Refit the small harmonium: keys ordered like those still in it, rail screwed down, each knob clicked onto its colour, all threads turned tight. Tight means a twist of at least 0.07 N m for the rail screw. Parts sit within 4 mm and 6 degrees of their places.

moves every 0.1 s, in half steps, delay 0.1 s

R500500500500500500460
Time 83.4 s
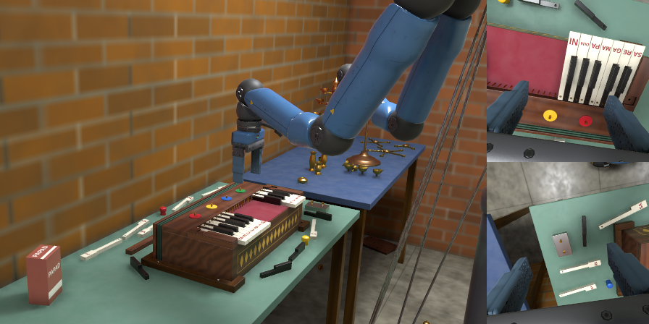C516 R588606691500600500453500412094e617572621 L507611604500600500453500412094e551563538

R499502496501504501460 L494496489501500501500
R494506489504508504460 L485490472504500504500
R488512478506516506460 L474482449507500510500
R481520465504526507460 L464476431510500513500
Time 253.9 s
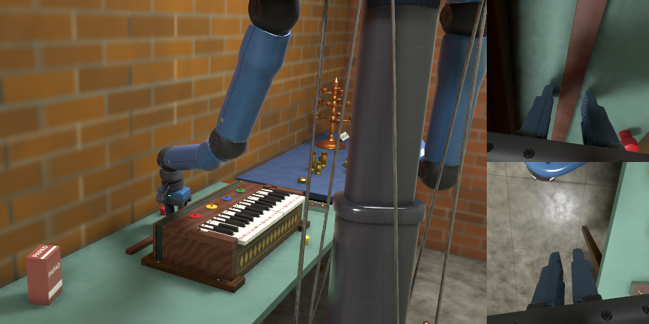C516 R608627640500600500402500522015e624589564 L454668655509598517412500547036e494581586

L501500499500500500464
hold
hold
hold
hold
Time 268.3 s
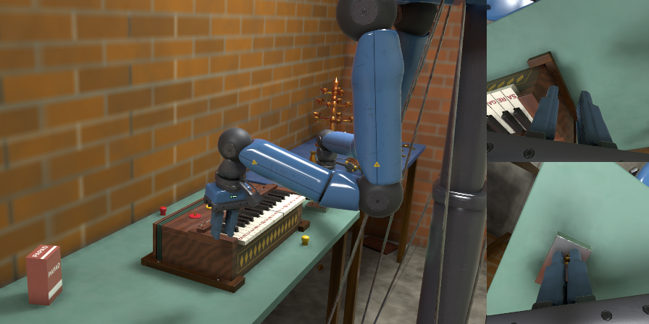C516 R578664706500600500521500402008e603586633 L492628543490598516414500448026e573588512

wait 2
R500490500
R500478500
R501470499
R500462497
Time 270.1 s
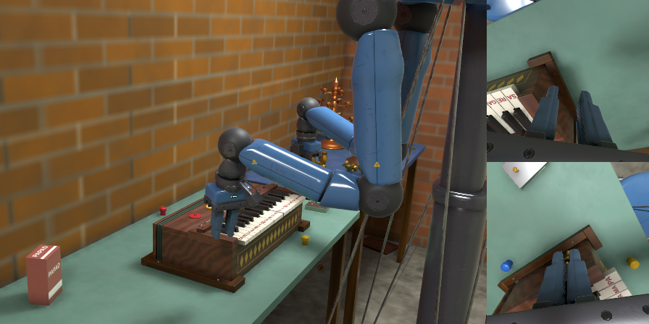C516 R553631673500600501563501423008e606589615 L492628543490598516414500448026e573588512

R438482417497466500500
R438492417499466501500
R437498416499464501500
R435500415499464501500
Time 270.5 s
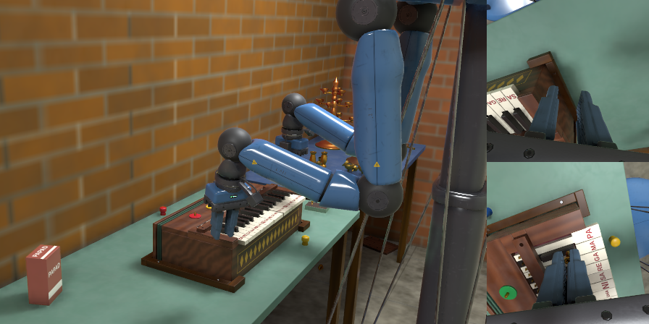C516 R542627658500600501579500439008e605589614 L492628543490598516414500448026e573588512

R434500416499466501500
R434500416500466500500
R435500417500464500500
R435500417499464501500
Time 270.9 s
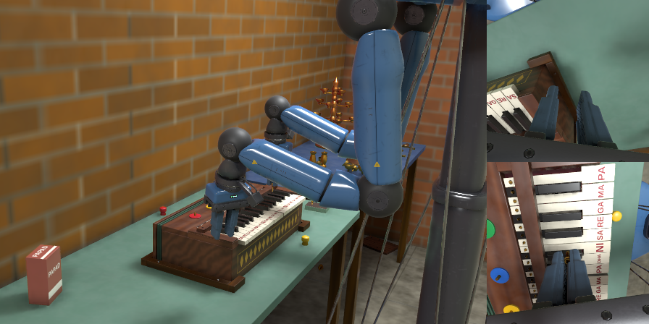C516 R526626637500600501594500466008e600589614 L492628543490598516414500448026e573588512

R435500415497464500500
R435500415497466500500
R435500415499466501500
R435500415500464500500
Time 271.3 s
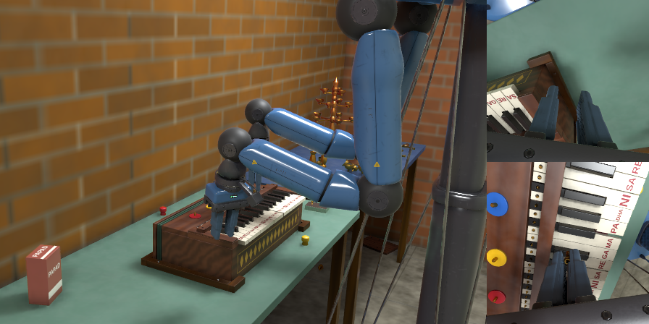C516 R511626618500600500600500492008e589587612 L492628543490598516414500448026e573588512

R437498416500464500500
R437498416499466501500
R437498416499466501500
R437498416499464501500
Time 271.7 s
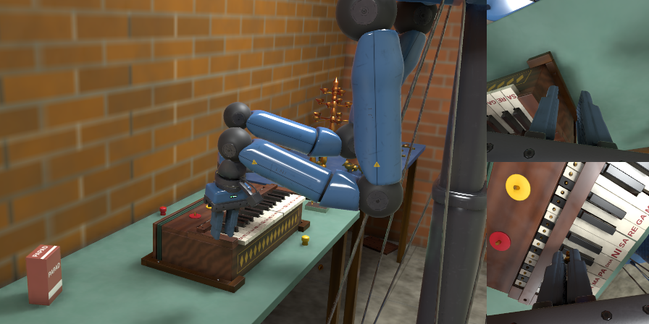C516 R497626599500600501598500520008e575582607 L492628543490598516414500448026e573588512

R438500417499466501500
R441500423500468500500
R452504440500474500500
R467508457499482501500
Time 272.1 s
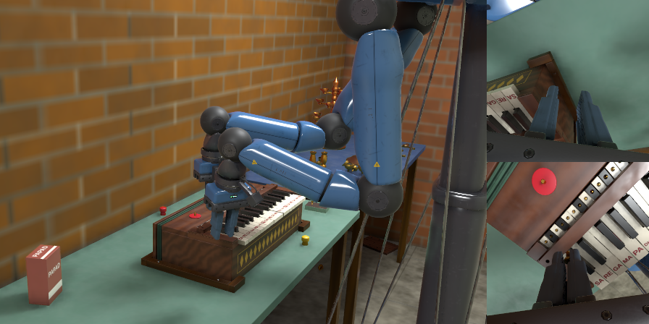C516 R483626581501600501589499545008e561574599 L492628543490598516414500448026e573588512

R483510478499490501500
R494508494499490501500
R500504500499460501500
R501500501500426500500
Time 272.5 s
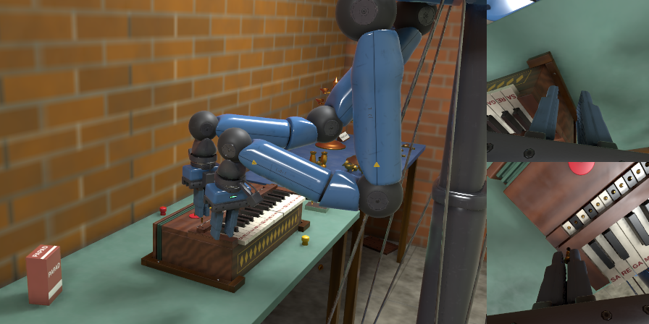C516 R478628575500600500584500555008e556569596 L492628543490598516414500448026e573588512

R501500501503412500500
R500500500501410501500
R500500500500408500500
R501500501501414499500
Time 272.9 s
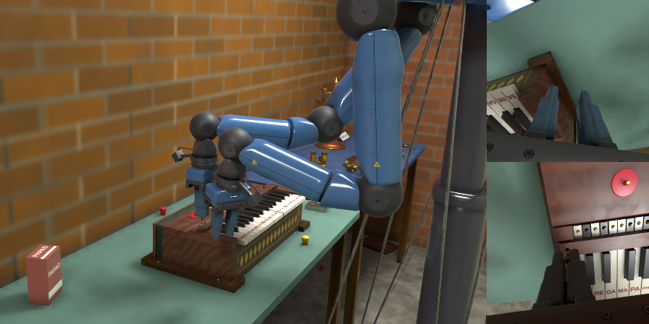C516 R479629575499600500536500593008e556570596 L492628543490598516414500448026e573588512

R500500500500446500500
hold
hold
hold
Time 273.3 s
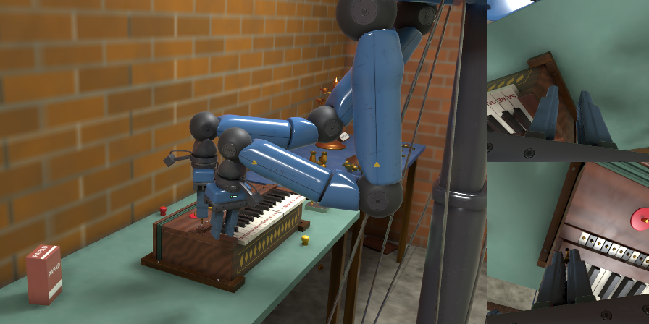C516 R479629575500600500495500600008e556570596 L492628543490598516414500448026e573588512

R503504500
R504510499499500501500
R501510499
R500508500
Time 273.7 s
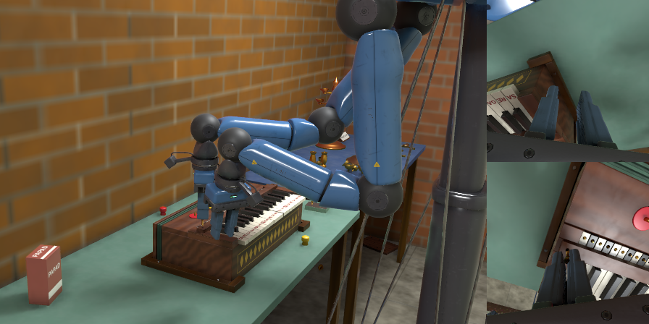C516 R479630575499600500495500600008e557570596 L492628543490598516414500448026e573588512

R500506500
R500506500
R500504500
R500502500
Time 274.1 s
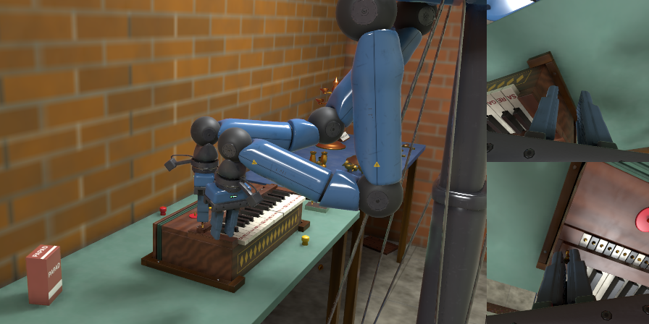C516 R479632575499600500495500600008e557570596 L492628543490598516414500448026e573588512

hold
hold
R501506499
R501510499
R501510501
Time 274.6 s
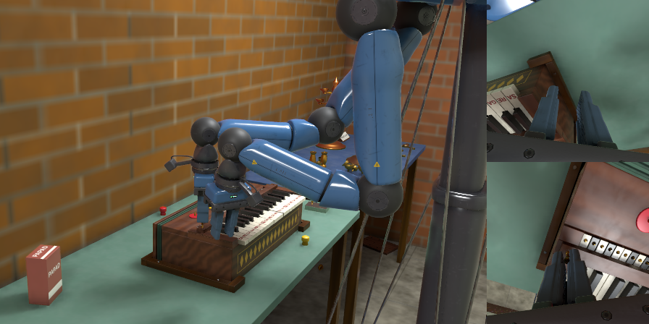C516 R479632575499600500495500600008e557570596 L492628543490598516414500448026e573588512

R501508501501500499500
R500508500
R500508500
R500508500499500499500
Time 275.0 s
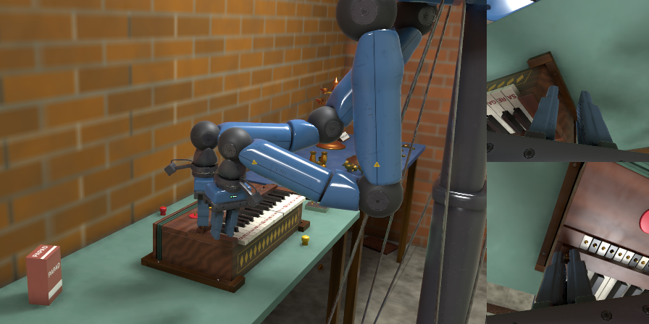C516 R479635575500600500495500600008e556570596 L492628543490598516414500448026e573588512

R500506500499508499500
R500504500500546500500
R500500500500586500500
R500500500500604500500
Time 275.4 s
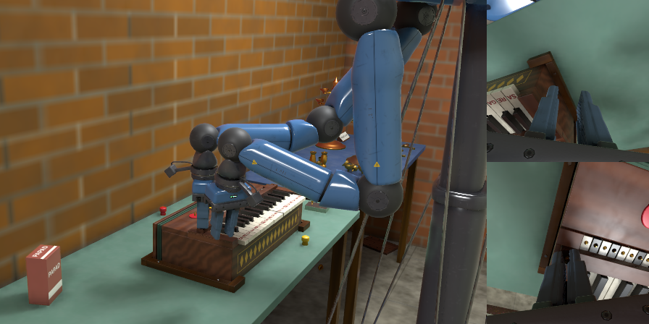C516 R479636575500600500510500599008e556570596 L492628543490598516414500448026e573588512

R500500500500606500500
R500500500500606500500
R500500500500606500500
R500500500500608500500
